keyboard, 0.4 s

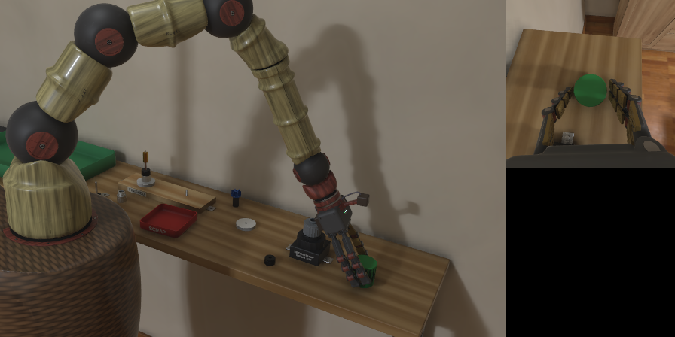R 299 757 1128, 50 85 -18, -33 0 -94, 78. Camera 792, 2 41 91, 100 -5 0

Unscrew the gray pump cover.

> a1 w2
